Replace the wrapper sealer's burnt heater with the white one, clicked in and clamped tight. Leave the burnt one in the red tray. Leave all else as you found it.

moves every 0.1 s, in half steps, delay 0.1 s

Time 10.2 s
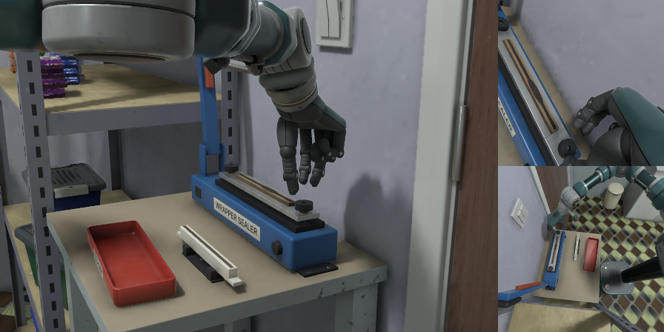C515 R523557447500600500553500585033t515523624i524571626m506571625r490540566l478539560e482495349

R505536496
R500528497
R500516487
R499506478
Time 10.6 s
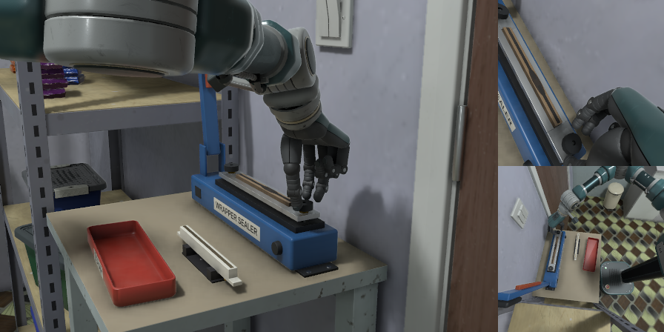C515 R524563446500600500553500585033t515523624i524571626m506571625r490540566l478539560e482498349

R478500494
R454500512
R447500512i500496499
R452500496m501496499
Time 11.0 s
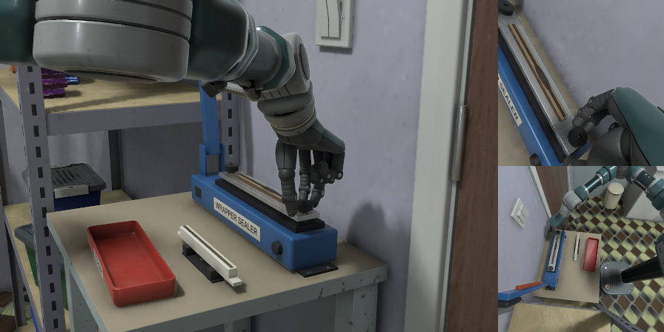C515 R520564445501600501553499585036t515523624i524571626m506576626r490540566l478539560e481498347

R468500474m501493499e490492473
R487500460m500492498
R510500460m499492498
R529500468
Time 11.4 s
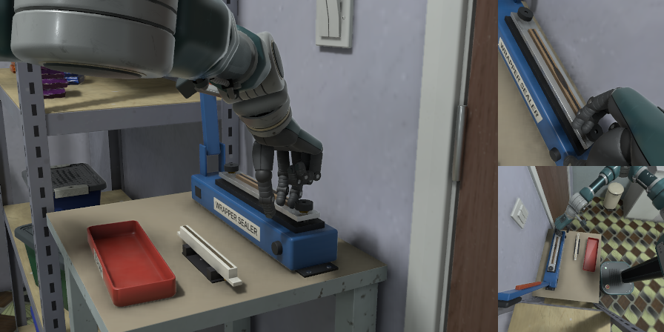C515 R514564441500600501552499585033t515523624i524570625m507571625r490540566l478539560e478497342

R538500477
R538502484498500501500
R538500497m500503501
R535498514i500504501m500503501
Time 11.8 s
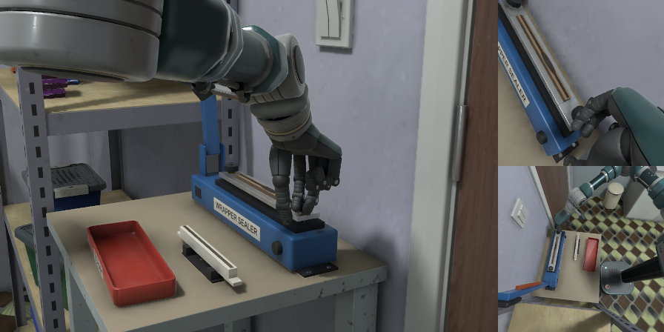C515 R522564436500600500552500585029t515523624i524567624m506567624r490540566l478539560e478497341

R522498529i500506501m500503501
R503498538i500507501
R480498537i500507501
R464498532i501506501
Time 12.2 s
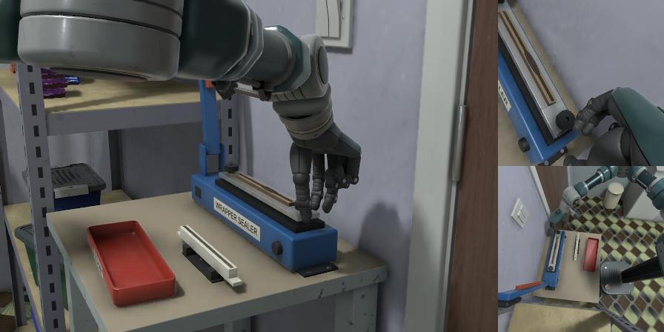C515 R527564439500600500553500585032t515523624i523569625m506570625r490540566l478539560e480497346

R455498526i501502501
R456498521i501498501
R456500508i500497500
R461500492i500496499
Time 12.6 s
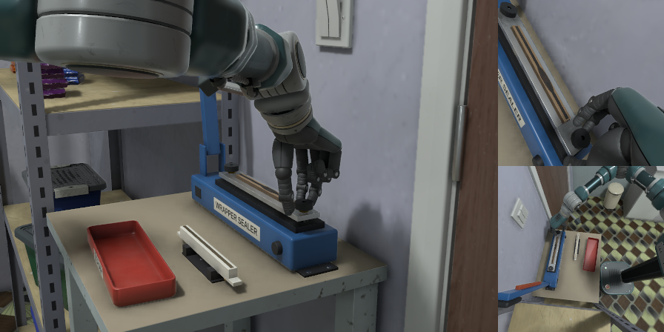C515 R520563446501600500553500585037t515523624i523573626m506575626r490540566l478539560e481497348

R468502474m500493498
R486500461m500492498
R510500460m500491498
R528500467
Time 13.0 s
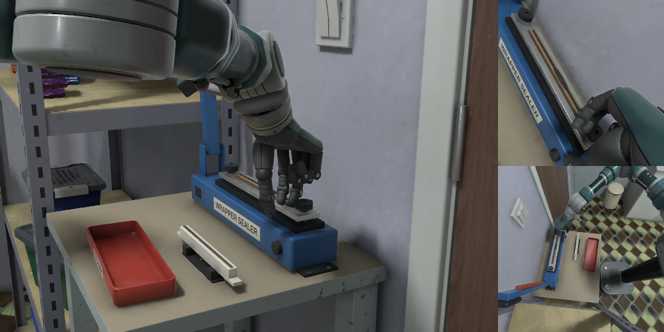C515 R514563441500600500552500585033t515523624i524571625m507571625r490540566l478539560e478497342

R536502475
R537502482m499501500
R537500500m499503500e508496514
R536500515i500504501m500504501e514492525
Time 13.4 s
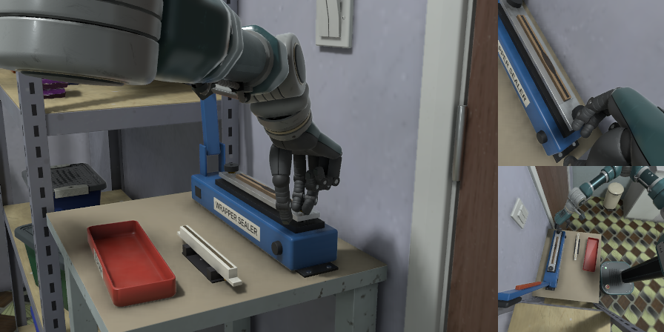C515 R522563435500600500552500585030t515523624i524568625m506567624r490540566l478539560e478497341

R522500529e516494531
R503498538i501507501e514500529
R480498537i501506501
R464496532i501505501
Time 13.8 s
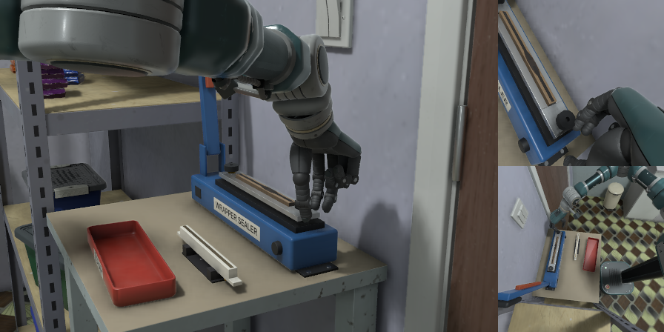C515 R527564440500600500553500585032t515523624i523569625m507570625r490540566l478539560e480496346

R453496528i501501500
R451498522i501498500
R454500509i500497499
R460500493i500497500m500495499
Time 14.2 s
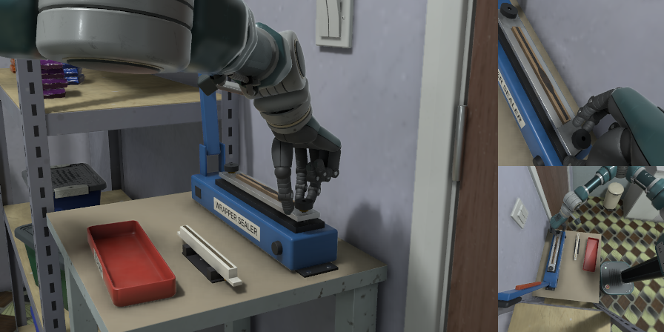C515 R519563446500600500552500585036t515523624i524574626m507575626r490540566l478539560e481496348

R474500472i500497500
R488498461m499496499
R511498462
R530500467
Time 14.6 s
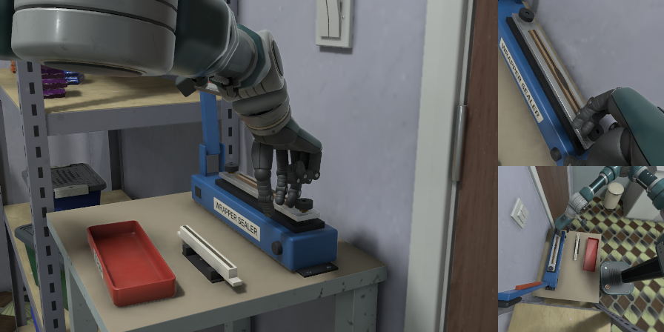C515 R514563442500600500552500585033t515523624i524571626m507571625r490540566l478539560e479497343

R542502473
R543504480m499503501
R545500496m500503501
R543498510i499504500
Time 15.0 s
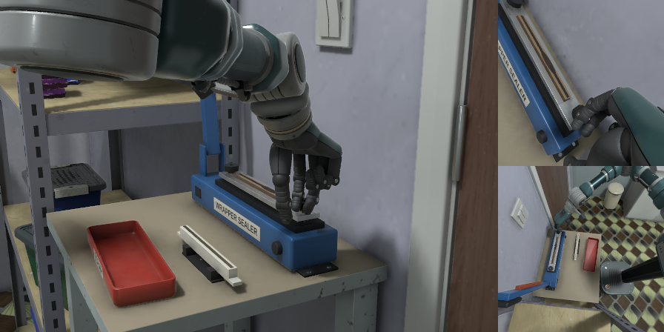C515 R521563435500600500552500585030t515523624i524568625m506568625r490540566l478539560e478497341

R526498515
Ri500502500
R497496500
hold
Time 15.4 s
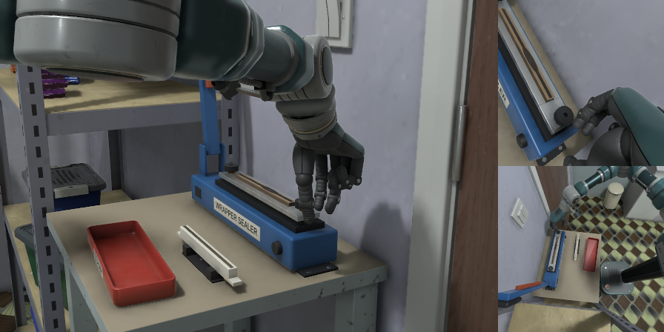C515 R527564437500600500552500585033t515523624i523571625m506570625r490540566l478539560e479497344

R497498502i500499500
R495498516
R490498530
R476498535e510494520
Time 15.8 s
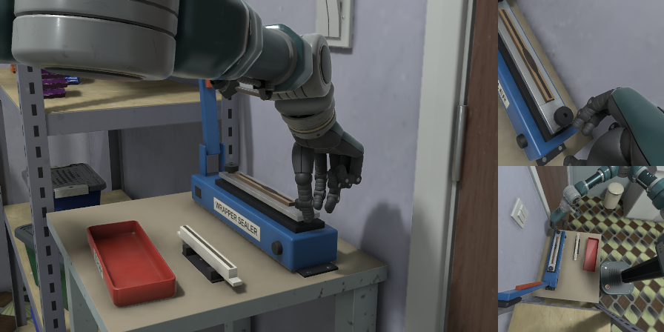C515 R527563439500600500553500585032t515523624i523570625m506570625r490540566l478539560e480497346

R461498532e506494515
R452498529i501499500e504496509
R450500520e502500506
R453500508i500497499
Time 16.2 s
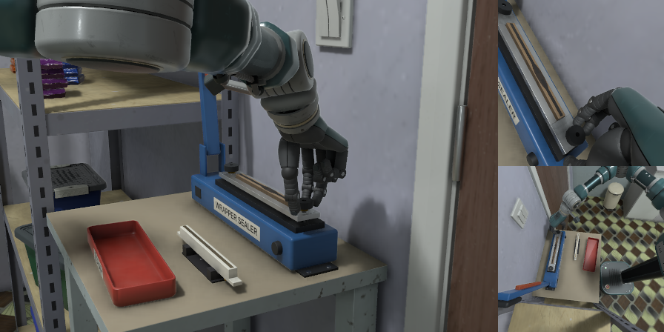C515 R522563444500600500553500585035t515523624i524573626m506572626r490540566l478539560e481496348

R458500491i500499500m501495499
R471500472
R490500460m500494498
R512500459m500494498
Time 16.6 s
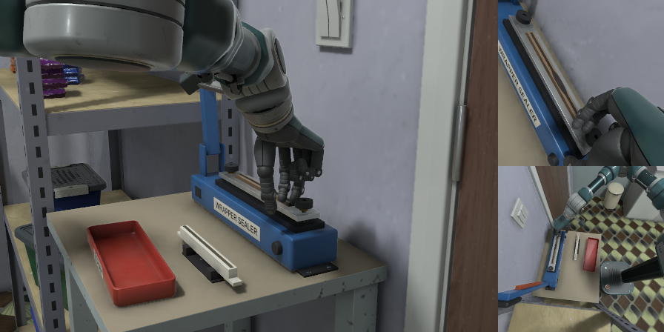C515 R515563444500600500552500585034t515523624i524570625m507574626r490540566l478539560e480496345

R530500467m499495499
R541502472
R543504480m499502501
R542500496m499503501
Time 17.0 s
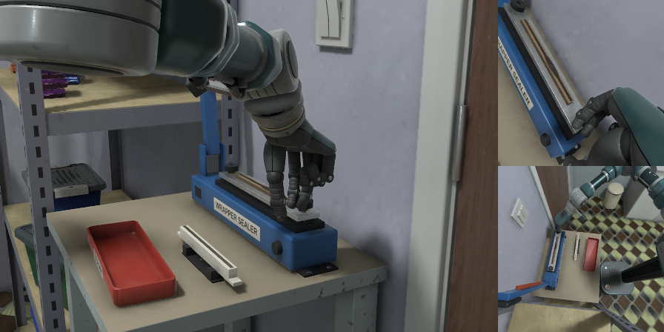C515 R519563436500600500552500585030t515523624i524569625m507567624r490540566l478539560e478496341

R540498510i500503500m500503501
R524498512i500503500
Ri500501500
Rm500501500
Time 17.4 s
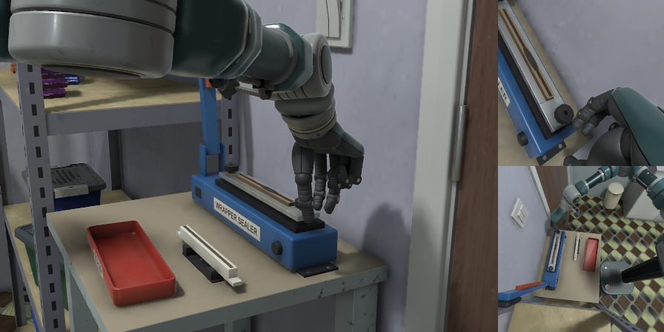C515 R527563437500600500552500585033t515523624i524571625m506570625r490540566l478539560e479497344

R497496500
R496498505
R494500519
R488500534
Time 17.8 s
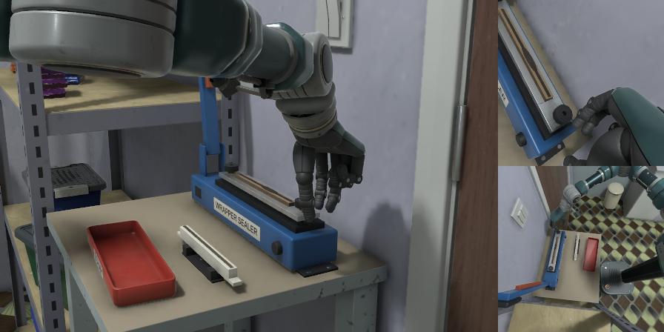C515 R527563437500600500553500585033t515523624i524571625m506571625r490540566l478539560e479497344

R476498535
R463498530e507494512
R454498525e503490510
R453498520i500495499e503496508
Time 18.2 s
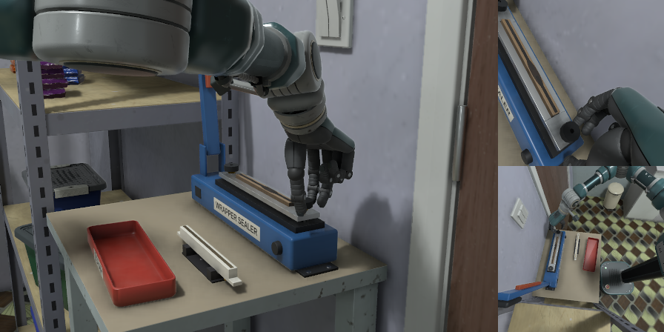C515 R523563444500600500553500585035t515523624i524574626m506571625r490540566l478539560e481495348

R456500508
R461500492i500499500m500496499
R474500472m500496499
R490500460i500501500m500497499
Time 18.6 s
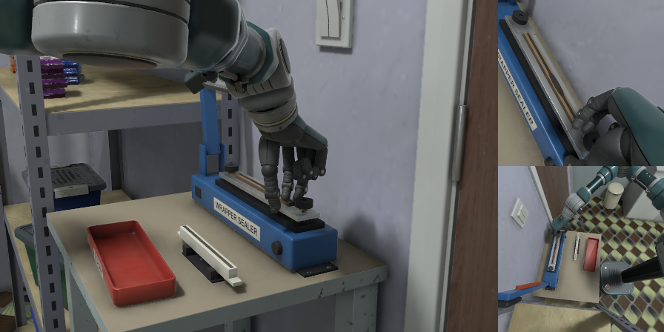C515 R516563445500600500552500585033t515523624i524570625m506572626r490540566l478539560e481496347

R511498462
R530500470m499499500
R540500477m499501501
R541502482m499503501
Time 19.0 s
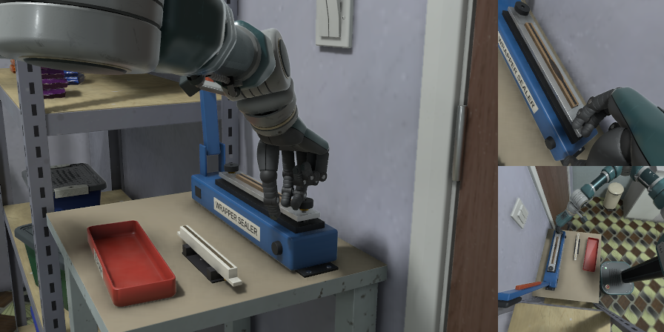C515 R517563438500600500552500585031t515523624i524571625m506567624r490540566l478539560e478496341

R541500494i500502501
R540500510i500504501m500502500
R524498515
Ri500501500
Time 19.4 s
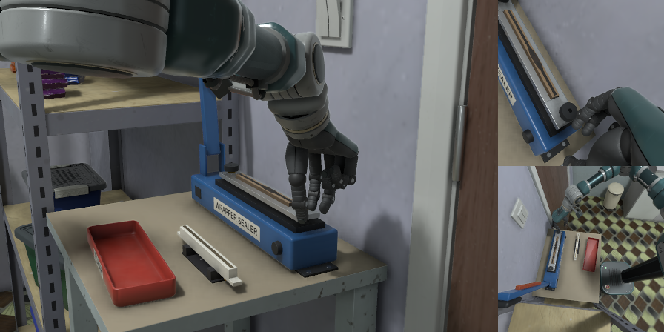C515 R526563436500600500553500585033t515523624i524571625m506570625r490540566l478539560e479496343

hold
Ri500499500
hold
hold
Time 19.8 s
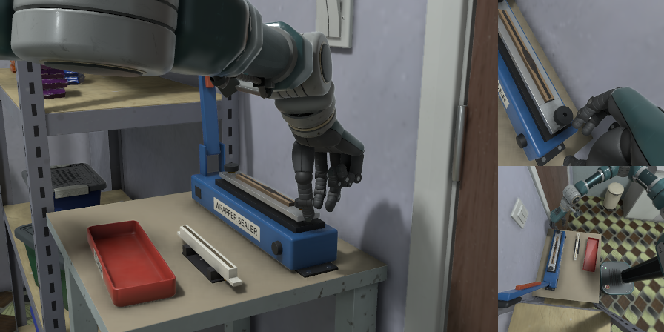C515 R527563437500600500552500585033t515523624i524571625m506571625r490540566l478539560e480496344

R495500516
R491502532
R482500536
R474498529
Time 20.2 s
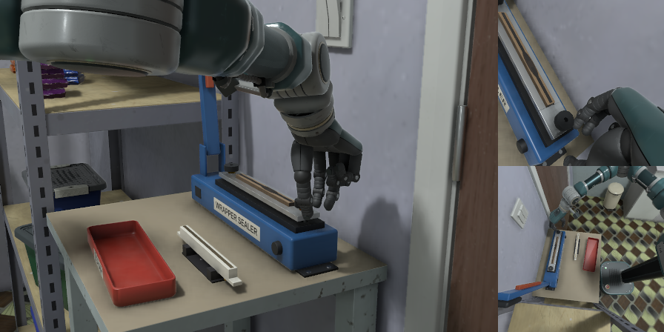C515 R527563441500600500553500585033t515523624i523571625m506571625r490540566l478539560e481497347

R476498525
R490498523
R498502514e508496517
R498506504e504496505
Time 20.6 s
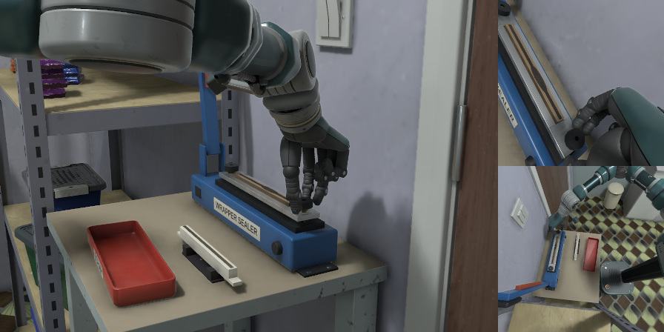C515 R524563445500600500553500585033t515523624i524571625m506571625r490540566l478539560e482497350

hold
hold
hold
Rt500505500i500495500m500496500
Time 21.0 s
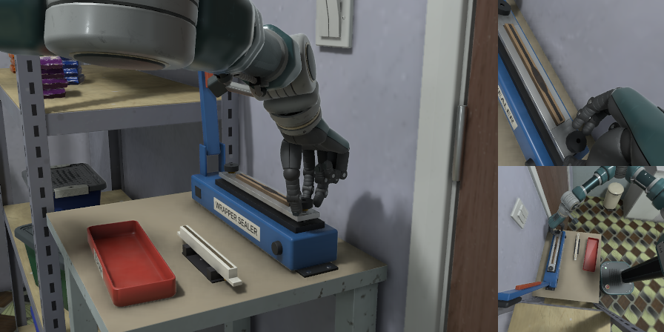C515 R524564446500600500552500585033t515523624i524571625m506571625r490540566l478539560e482496350

R497498502
R497496502i500495500m501496500
Rt500499500i500499500m501500500
R497498500t500505499i500497499m500498499r500500499l500500499
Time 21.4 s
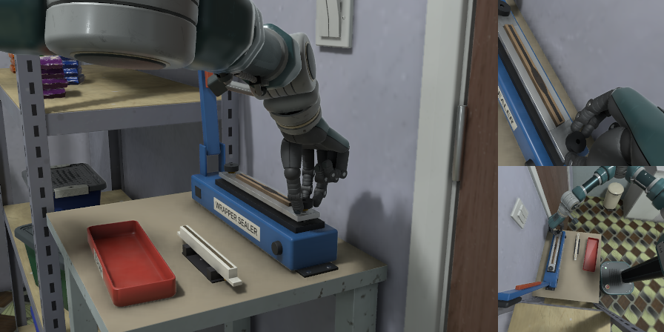C515 R524564446500600500553500585024t515527624i524566626m507567625r490540566l478539560e482496350

Rt500501500i500499500m500498500
Rt500505499i500497499
Rt501512497i499493499m500495499r500501498l501500498
Rt502520494i498489497m499492497r500500497l501501497
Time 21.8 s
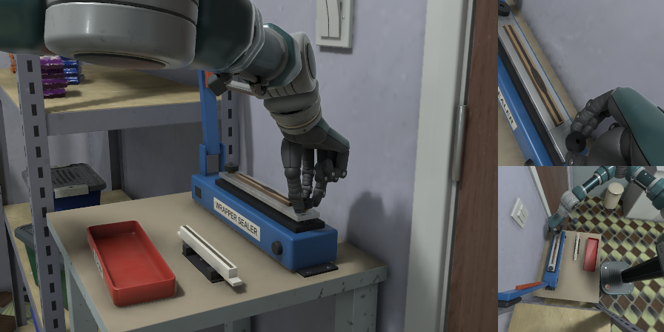C515 R524564446500600500552500585020t515530624i524564625m506564625r490540565l478539559e482496350

Rt503519494i498489497r500500497
Rt503520494i498487496m500491497r500500497l501500498
Rt502516495i499488497m500493498r500500497l500500498
Rt502513496i499490497m500495498l500500498
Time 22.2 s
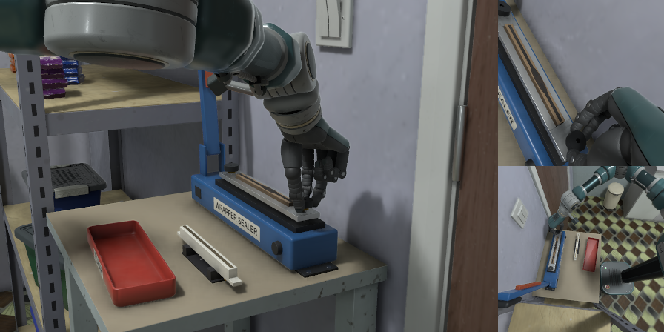C515 R524564446500600500553500585017t515531624i524564625m506562624r490540562l479540556e482496350

Rm500496498r500500497l500500498
Rl500501498
Rr500501497l500501498
hold
R496498501
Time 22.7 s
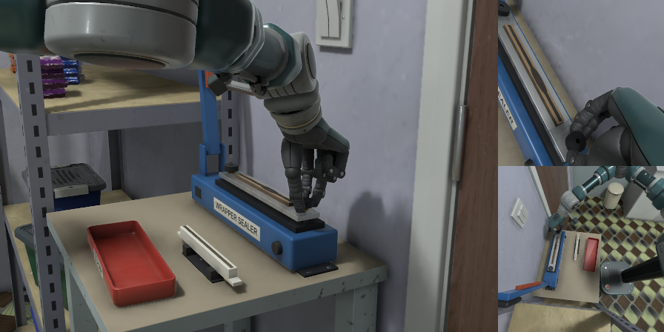C515 R524564446500600500552500585018t514530624i524563625m506563624r490541558l478541552e482496350

R496496501r500501499l500501499
R497492500
R497492500
R494484502t503514496r499501499
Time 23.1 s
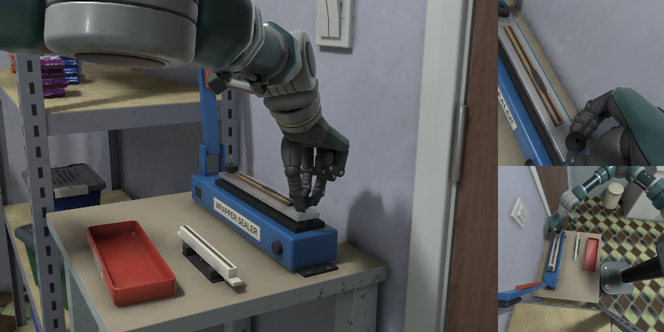C515 R524563446500600500553500585018t514530624i524563625m506563624r490541557l478542551e482496350

R491472504
R473468518500496500500
R446482535500494500500
R424498552500490500500
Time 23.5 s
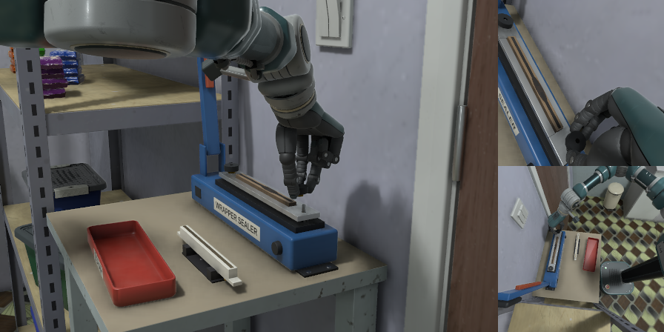C515 R519558449500600500551500586018t515530624i524563625m506563624r489542556l478542551e482494351

R412510559500490500500
R407514562500488500500e512498543
R406516561500488500500
R408514561500488500500
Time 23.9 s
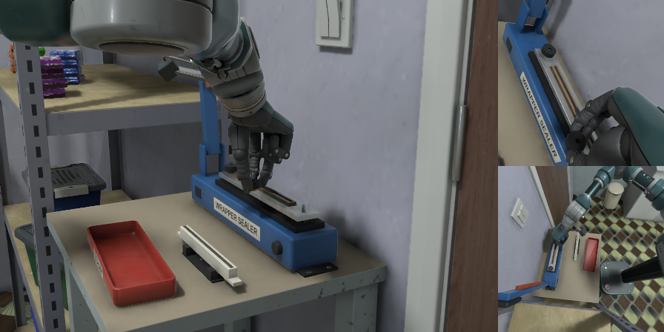C515 R503560460500600500545500590018t515530624i524563625m506563624r489542556l478542551e484494357

R408516561500490500500
R410524560500490500500
R410536557500488500500
R424548549500488500500
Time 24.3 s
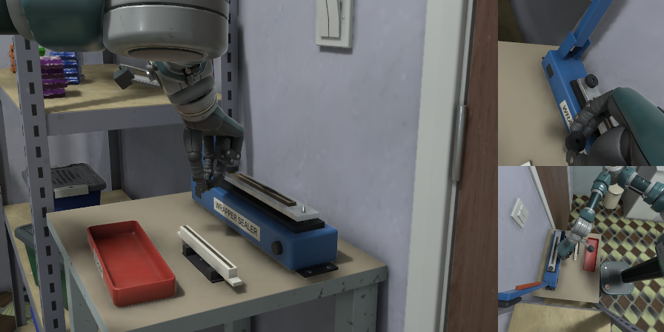C515 R483566474500600500537500593018t515530624i524563625m506563624r489542556l478542551e487498372

R443560538500490500500
R464564522502492499500
R478562511502494499500
R491550504501496502500
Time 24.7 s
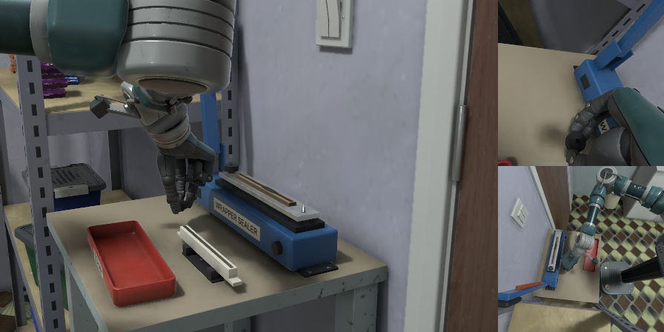C515 R475579480500600500531500595018t515530624i524563625m506563624r489542556l478542551e487506379

R496536501
R498520501i498490497m500497499r500501499
hold
hold
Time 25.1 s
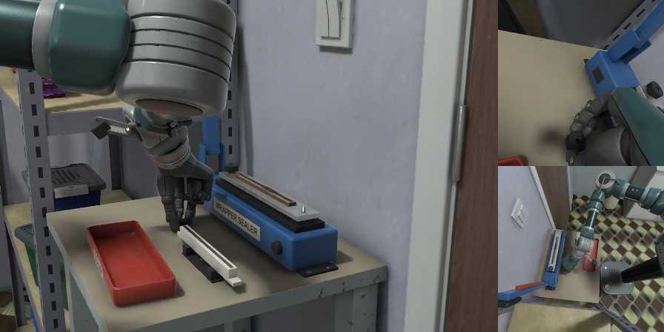C515 R475584480499600500530500595018t515530624i524563625m507563624r490543556l478542551e486509380

R497500500
hold
hold
R497500500499500498500
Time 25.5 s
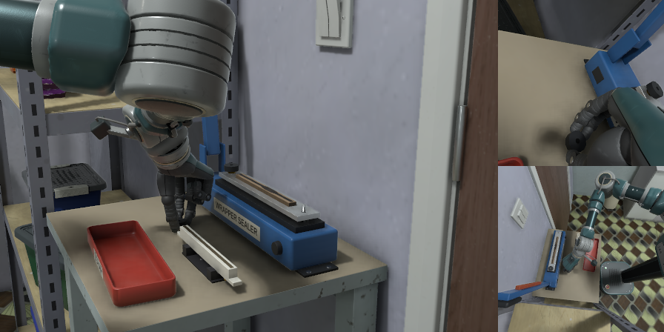C515 R475584480499600500530500595018t515530624i524564625m507563624r490543556l478542551e486509380

R497502500
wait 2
Rt502512497i498492498
Rt501504499i499497499m500499500
Rt500499500i500501500m500501500
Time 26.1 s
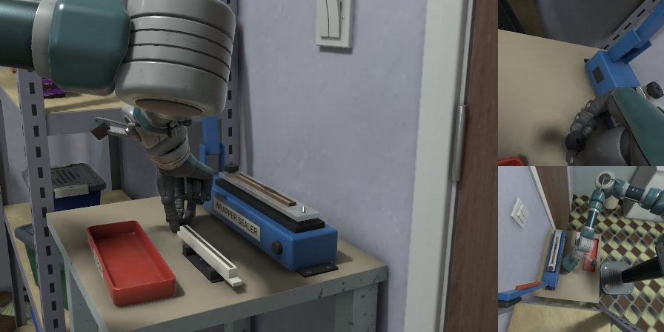C515 R475584480500600500530500595018t515530624i524564626m507563624r490543556l478542551e486509380

Rt500499500m500502500
Rt500498500i500502500m500502500
Rt500498500i500503500m500503500
Rt500494500i500507500m500506500r500499501l500499501
Rt500493500i500510500m500507500r500499502l500500503
